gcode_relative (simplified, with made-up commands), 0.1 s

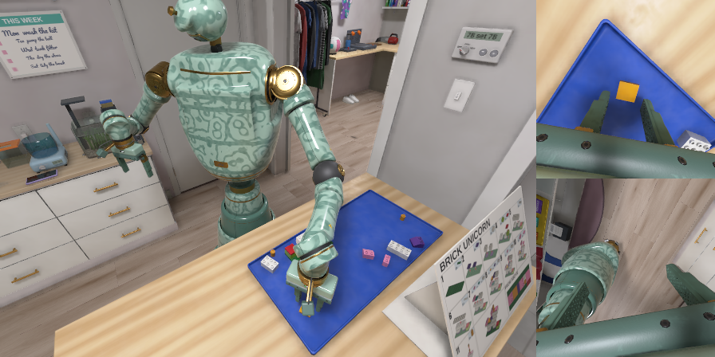R 241 -336 148, -3 0 -100, 0 -100 0, 110. L 498 407 51, 0 0 -100, -16 -99 0, 44. Base. Camera 826 426 686, -76 -27 -60, -32 95 -3

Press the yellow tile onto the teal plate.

T2 G91 G1 X-0.1 Y-0.3 Z-0.3
